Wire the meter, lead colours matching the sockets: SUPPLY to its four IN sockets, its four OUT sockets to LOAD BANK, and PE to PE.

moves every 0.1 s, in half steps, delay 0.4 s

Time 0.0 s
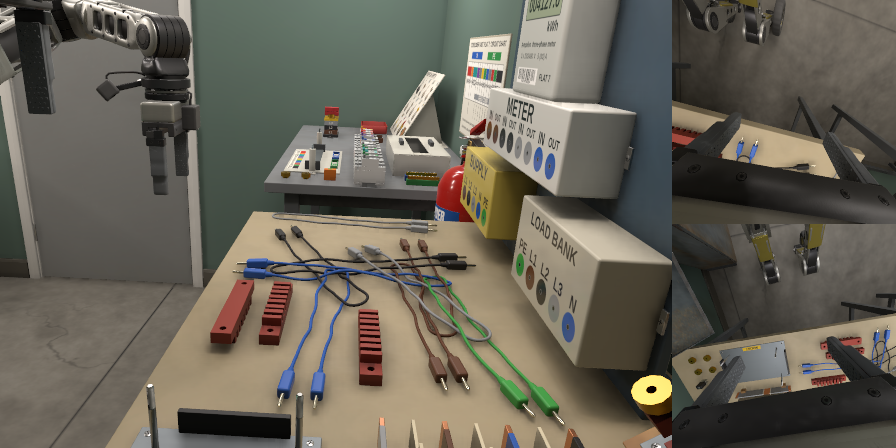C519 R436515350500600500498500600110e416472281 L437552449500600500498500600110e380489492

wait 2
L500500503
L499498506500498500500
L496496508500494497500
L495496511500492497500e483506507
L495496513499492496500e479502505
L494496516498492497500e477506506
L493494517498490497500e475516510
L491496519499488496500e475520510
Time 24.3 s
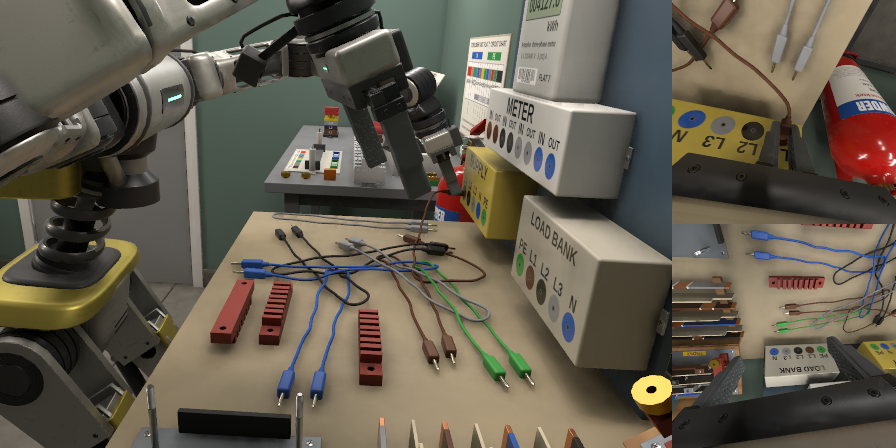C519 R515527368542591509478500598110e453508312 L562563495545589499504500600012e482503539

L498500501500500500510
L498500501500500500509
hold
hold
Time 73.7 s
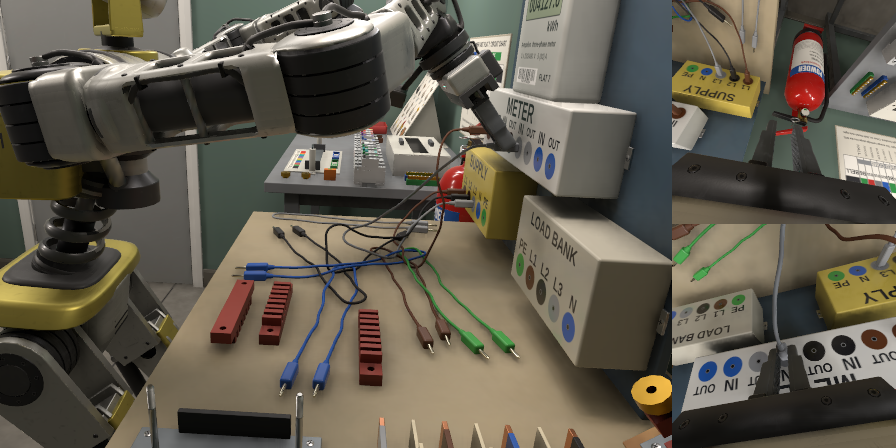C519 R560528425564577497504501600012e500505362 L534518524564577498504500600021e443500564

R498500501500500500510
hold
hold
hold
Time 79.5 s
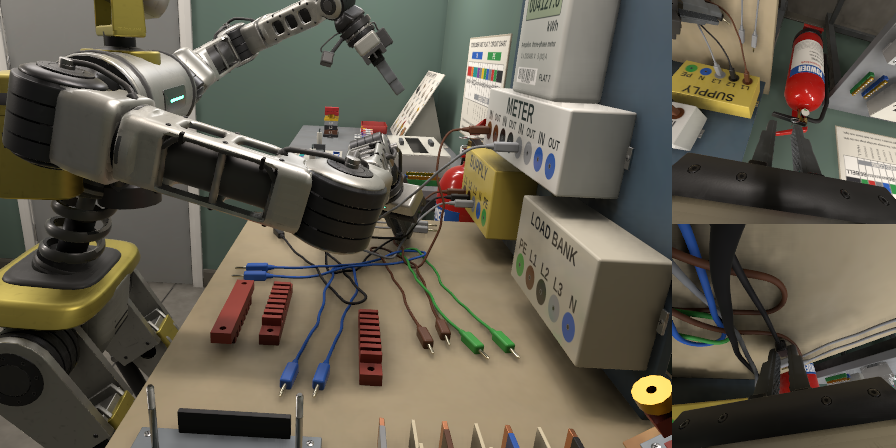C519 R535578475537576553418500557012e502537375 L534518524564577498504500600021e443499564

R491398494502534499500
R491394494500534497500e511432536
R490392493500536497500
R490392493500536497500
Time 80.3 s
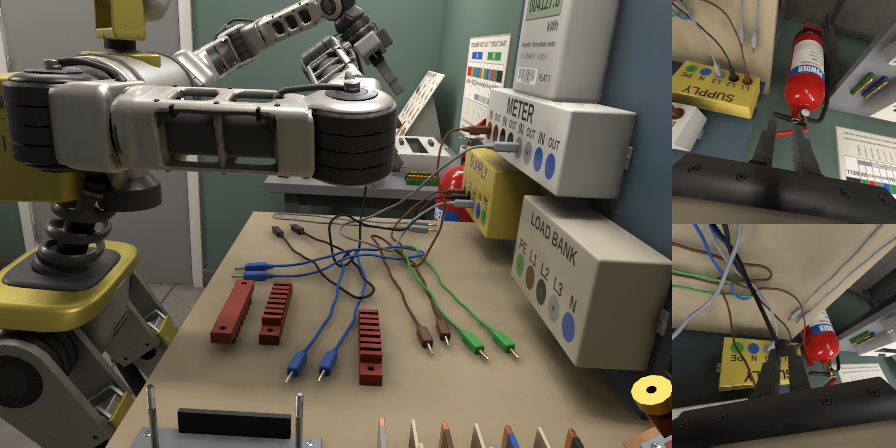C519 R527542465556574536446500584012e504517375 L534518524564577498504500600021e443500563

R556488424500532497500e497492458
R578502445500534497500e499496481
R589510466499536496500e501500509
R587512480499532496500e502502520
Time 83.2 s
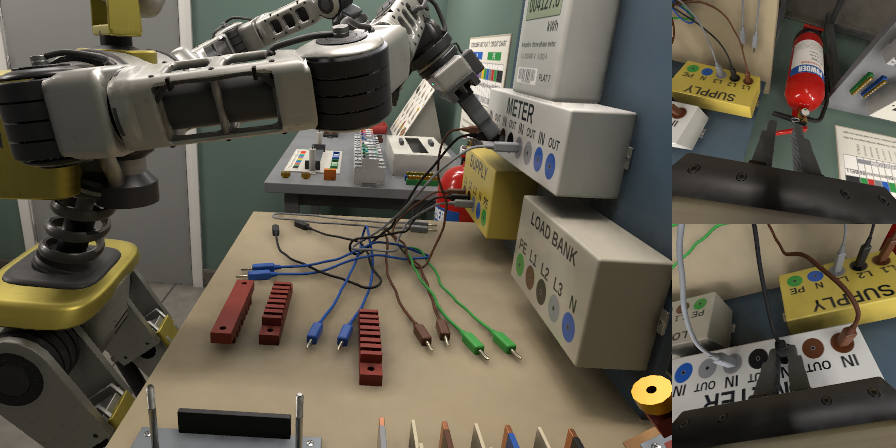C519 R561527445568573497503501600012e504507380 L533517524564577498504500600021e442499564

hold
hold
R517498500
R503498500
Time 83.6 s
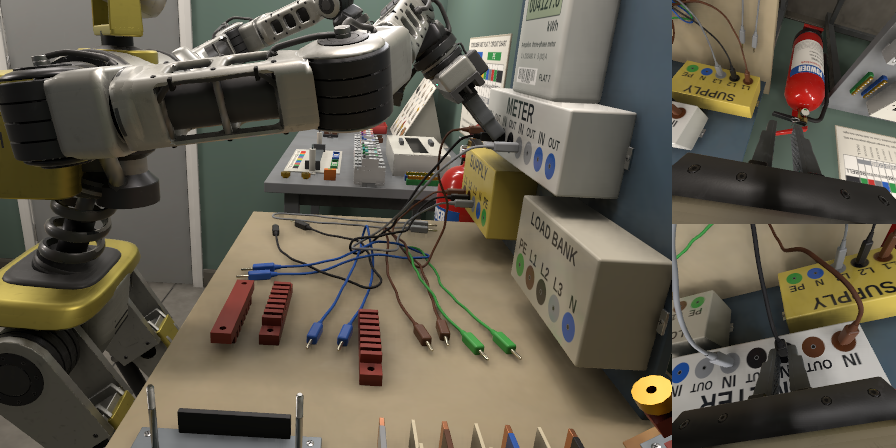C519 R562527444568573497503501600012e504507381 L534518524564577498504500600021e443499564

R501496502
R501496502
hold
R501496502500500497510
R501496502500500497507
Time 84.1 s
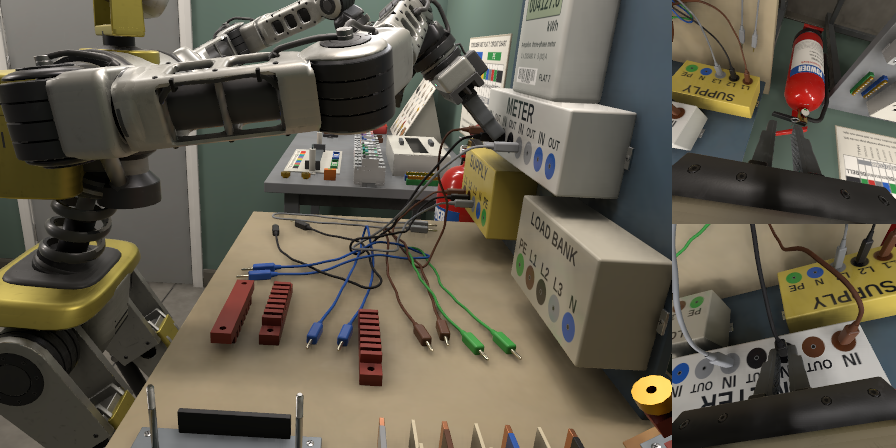C519 R562527444569573497504501600012e504507380 L534518524564577498504500600021e443499564

hold
R493502500501500504500
R488504501500500510500
R488504501501500512500
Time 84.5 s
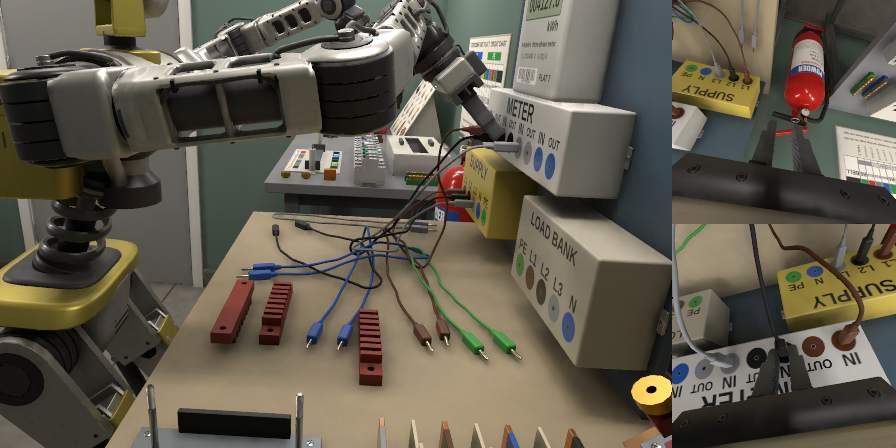C519 R562527444570572497503500600014e504507379 L534518524564577498504500600021e443499564

R490504500500500510500
R493502500
hold
R500500500
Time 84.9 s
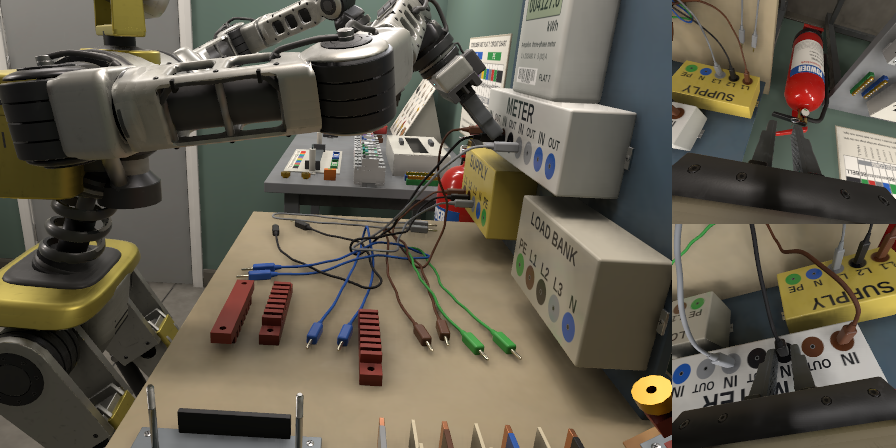C519 R561527445568573498503500600019e504507380 L534518524564577498504500600021e443499564

R500500500500500500481
hold
hold
hold
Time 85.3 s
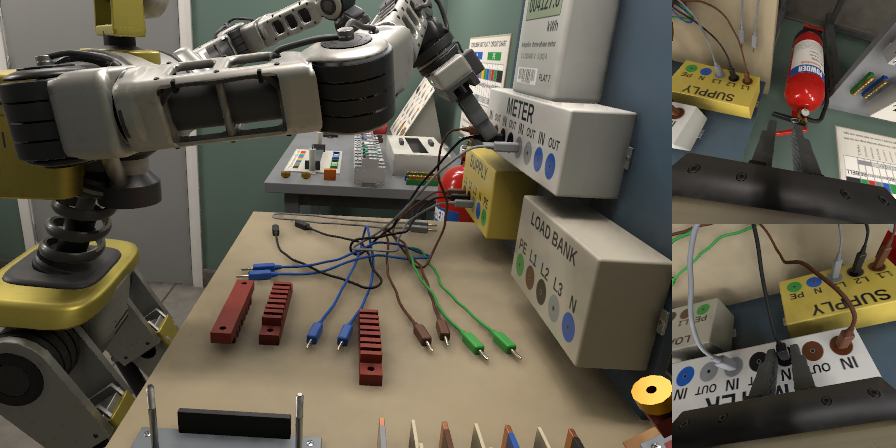C519 R560527445564576498503500600019e504507380 L534518524564577498504500600021e443499564

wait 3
R524500500e499492506
R545500498
R549502497
hold
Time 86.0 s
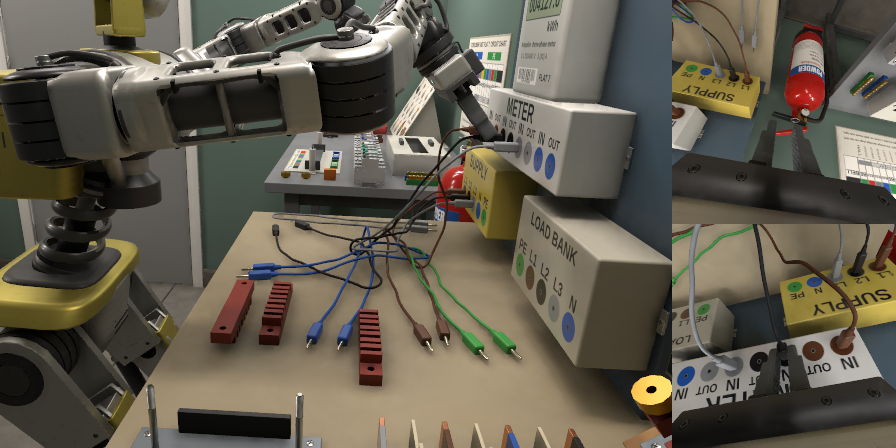C519 R560527445564576497504500600012e504507380 L534518524564577498504500600021e443499564

hold
hold
R520502501
R503502500
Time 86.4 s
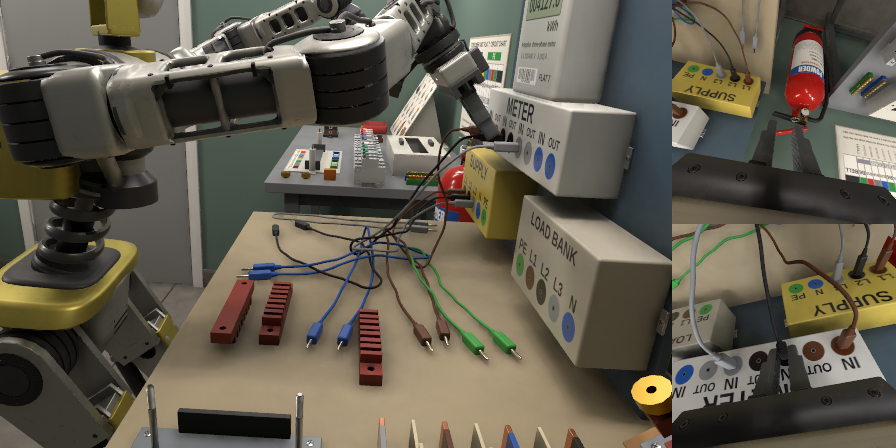C519 R561527445561579497503502600013e503506382 L533517524564577498504500600021e442499564

R500502500
R500500500
R501500502
R501500502500500497510
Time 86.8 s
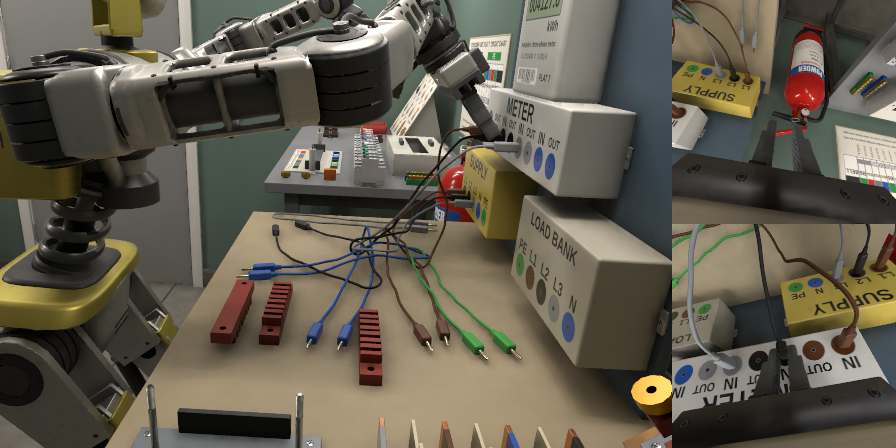C519 R561527445562578497504501600012e504506382 L534518524564577498504500600021e442499564

hold
hold
R500500500500500500500
R497496500
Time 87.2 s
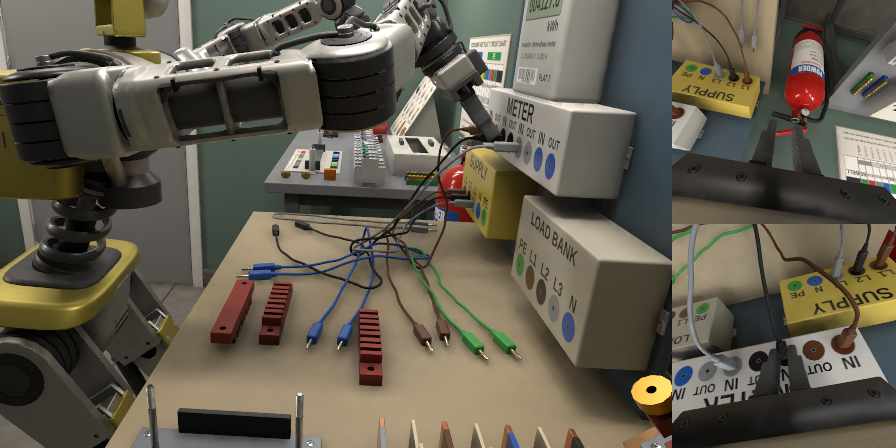C519 R561527445564577497503500600012e504506380 L534518524564577498504500600021e443499564

R483480500
R468466500
R460468499500492500500
R456480500500480500500
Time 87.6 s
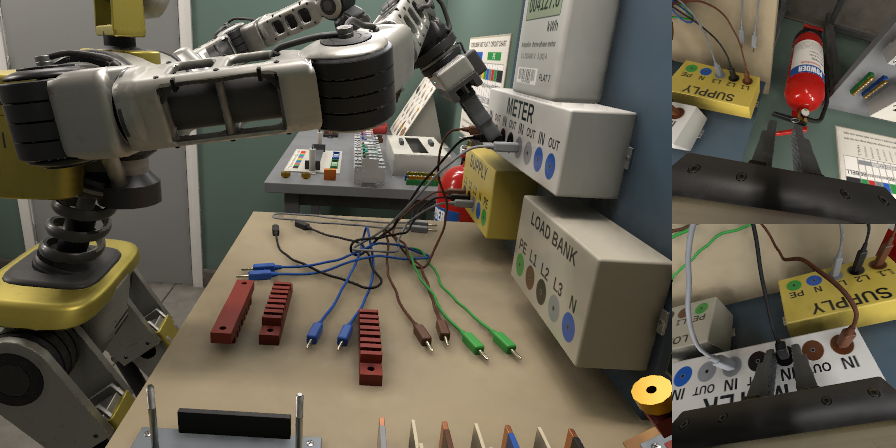C519 R561527445564576498503500600022e504506380 L534518524564577498504500600021e443499564

R453496499500464500500
R450510501500448500495e494518433
R444518500498440501500
R440518498498438501500
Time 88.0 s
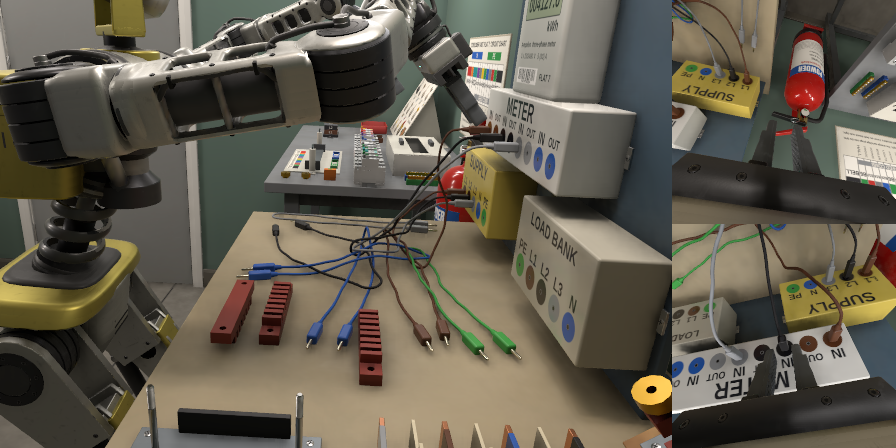C519 R553521445565576501499500600022e503504379 L534518524564577498504500600021e443499564

R438518500501438502500
R438518500501438502497
R437518498500438500500
R436518496500438500500
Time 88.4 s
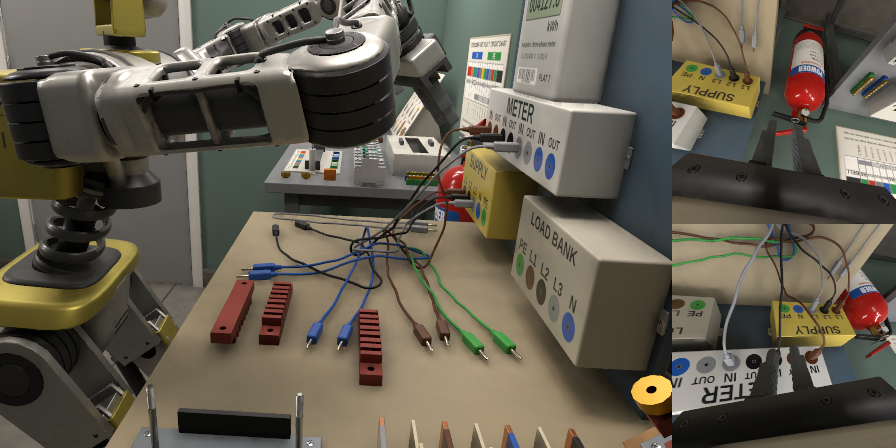C519 R542523445560576525461501592017e502507366 L534518524564577498504500600021e443499564

R433518496498438501500
R433518496498438501497
R434518493500438500500
R435518492500438500500
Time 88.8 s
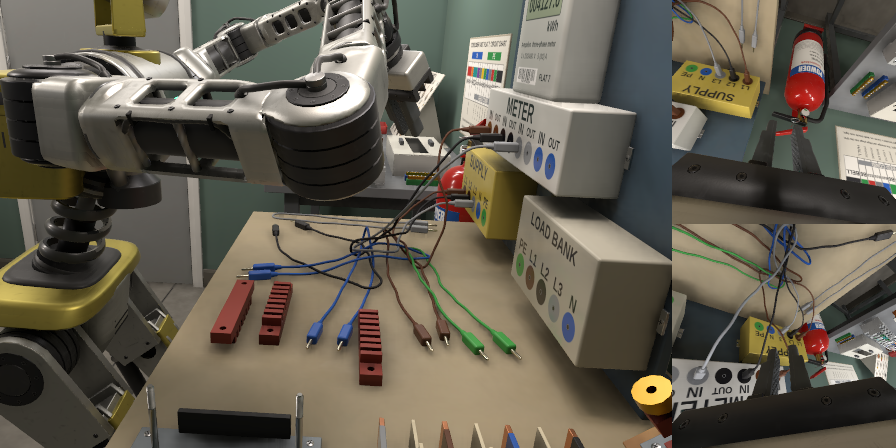C519 R528527444542576550423501564014e499515354 L534518524564577498504500600021e443499564

R433518491500438500500
R434518490500438500500
R439518490498438501500
R443514489498438501497
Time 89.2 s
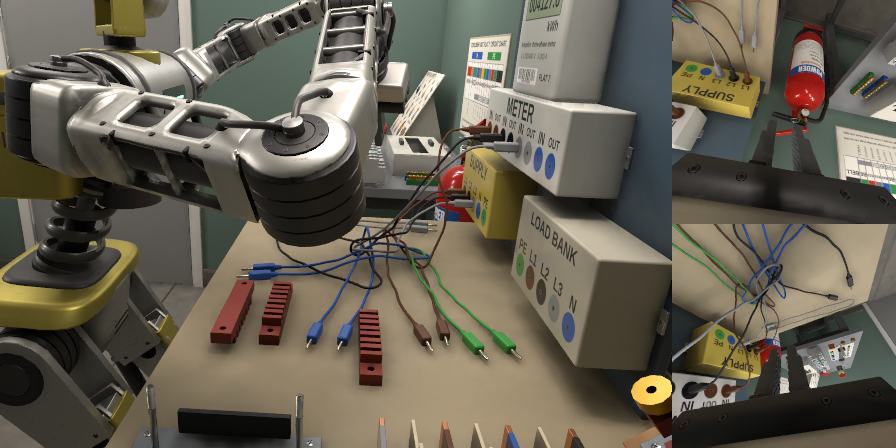C519 R513531443515576563403501523011e495523346 L534518524564577498504500600021e443499564

R449514490500438500500
R456514490500438500500e509512520
R461516491500438500500
R463520489500438500500
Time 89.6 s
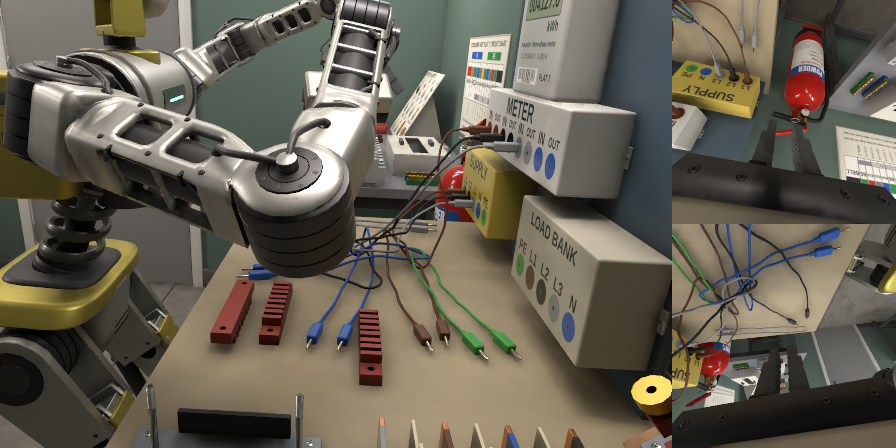C519 R499535441485577562403500476010e494529345 L534518524564577498504500600021e443499564

R452536487500440500500
R444554483500440500504
R448576483500442500504
R458592486500446500500e495542521
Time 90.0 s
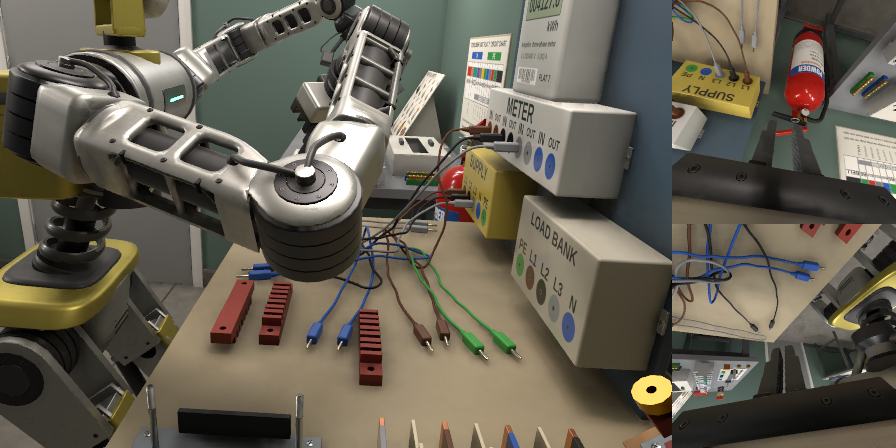C519 R490538438458576549424500435005e496532350 L534518524564577498504500600021e443499564

R472600488500446500500e499522520
R486596490499446498500e508498521
R494578492499454498500e510494525
R498554494500466500500e508498521
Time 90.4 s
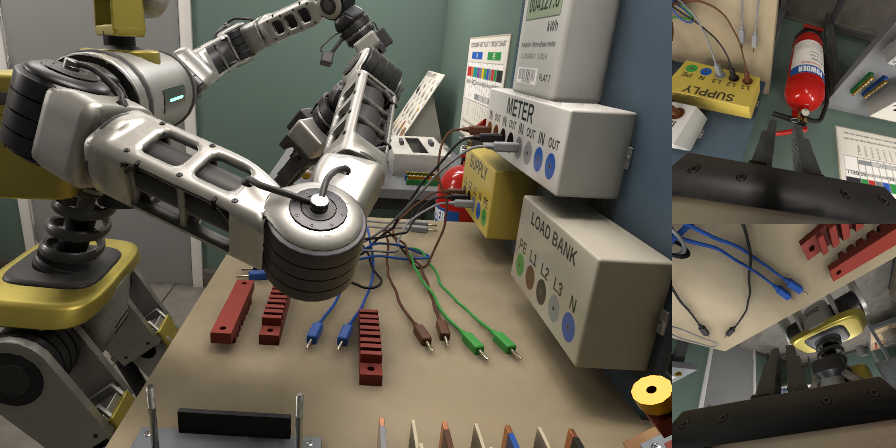C519 R479552435441576526460500409009e497539356 L534518524564577498504500600021e443499564

R500528497502482499503e504498509
R502508499502496499503
R500500500500500500495
hold
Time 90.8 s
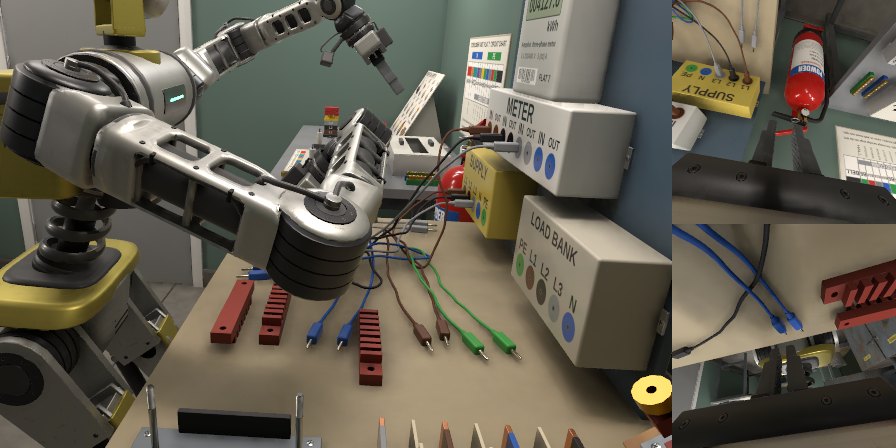C519 R476571433435576503495500400009e497542361 L534518524564577498504500600021e443499564

hold
hold
R498508504500488500514e509488516
R494518509500476500500e515480531
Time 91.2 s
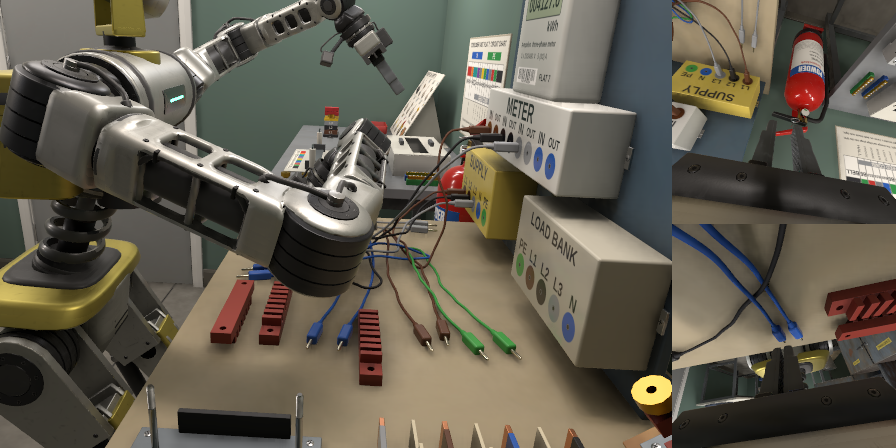C519 R476573433435576500500500400003e498542363 L534518524564577498504500600021e443499564

R496524508499482498500
R500526503
R500526500
R500520500
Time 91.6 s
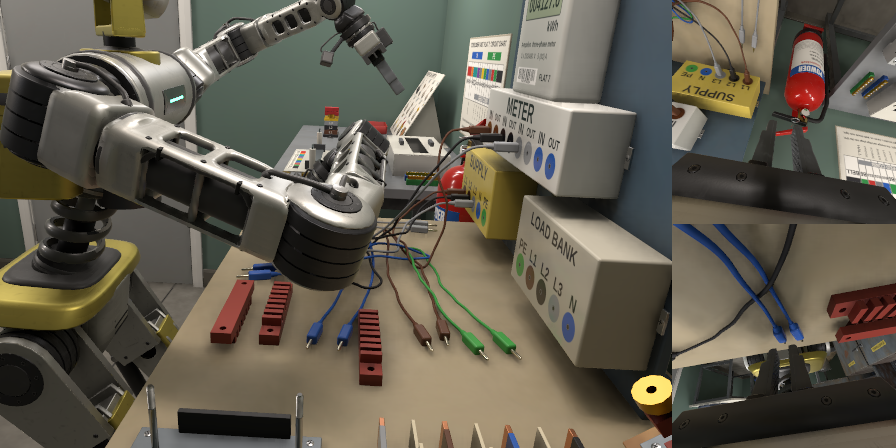C519 R475574433435576496507500400017e499541364 L534518524564577498504500600021e443499564

R500520500500500500500
R500520500502500499483
hold
hold
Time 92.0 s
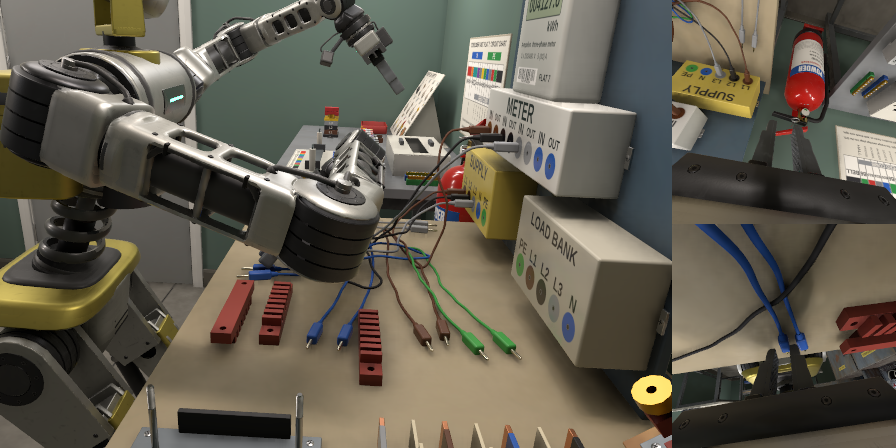C519 R475578434436576492512500401017e499540367 L534518524564577498504500600021e443499564

hold
hold
hold
R500504500500502497518
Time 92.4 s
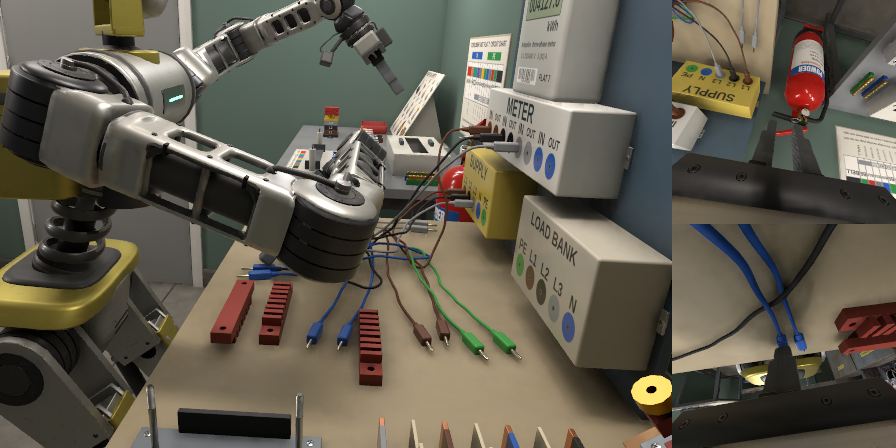C519 R475578434435576492513500401000e499540367 L534518524564577498504500600021e443499564

R503490500
R503488500
R500492500
R499506498
R500516500
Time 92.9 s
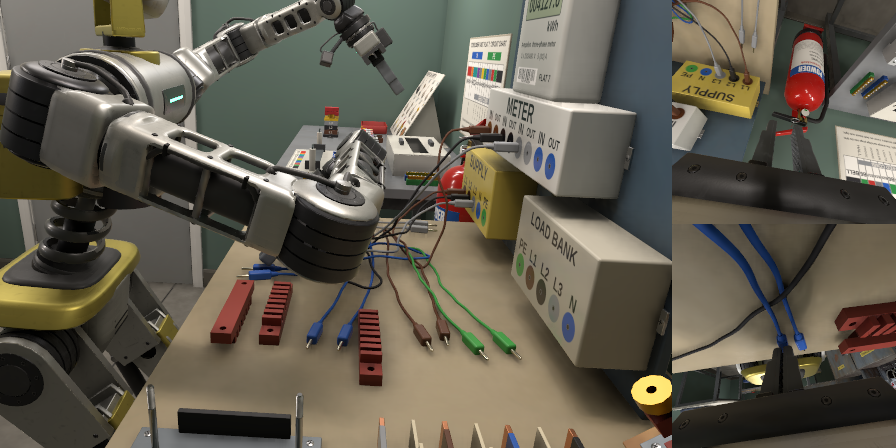C519 R475577434436576492512500401017e499541367 L534518524564577498504500600021e443499564

R500520500
R500518500
R500520500
R500520500500500500482
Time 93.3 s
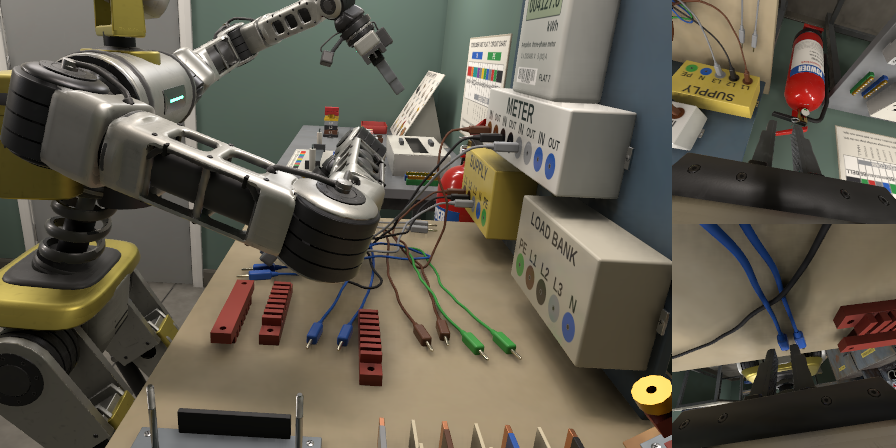C519 R475577434436577492512500401018e499540367 L534518524564577498504500600021e443499564

hold
hold
R500520500502500496500
hold
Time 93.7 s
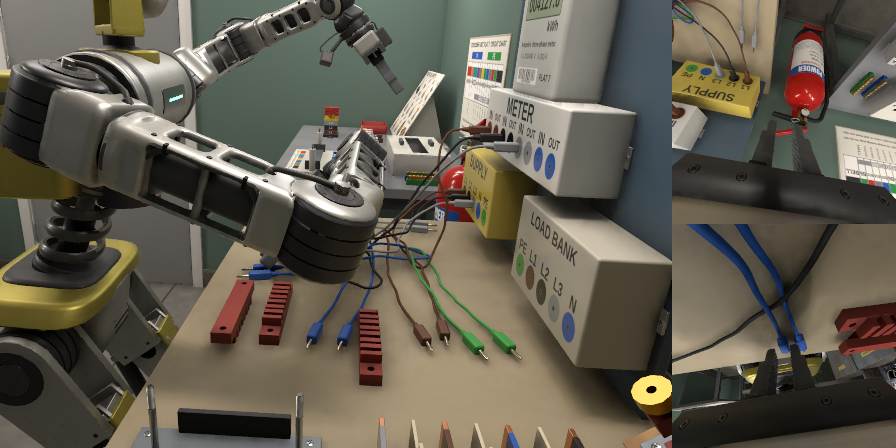C519 R475578434435576492512500401016e499541367 L534518524564577498504500600021e443499564

hold
R501508502
R501500502
R502498506
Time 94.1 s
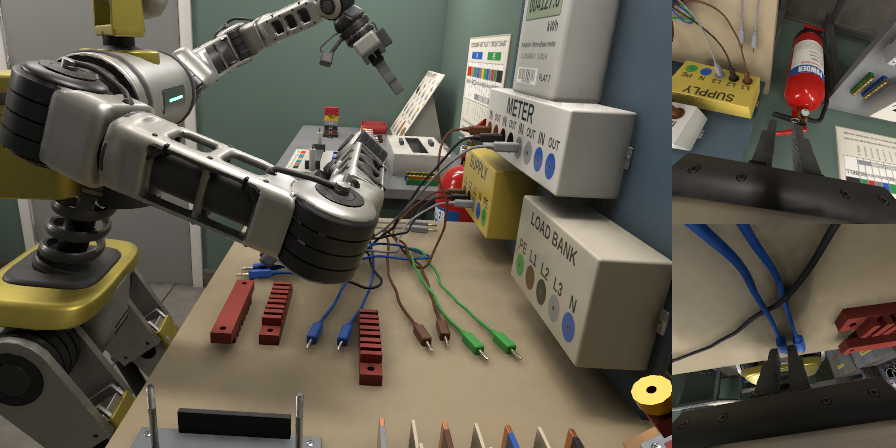C519 R475578434435576491513499401012e499541368 L534518524564577498504500600021e442499564

R501498512
R499498516
R499498513
R499500508
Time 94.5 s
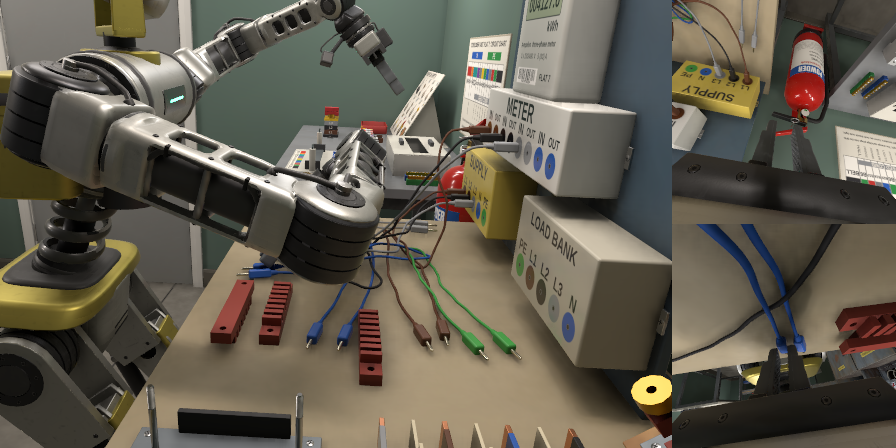C519 R475578434436576492512500401012e499541367 L534518524564577498504500600021e443499564

R500500503500500500510
R500500500500500500507
hold
hold
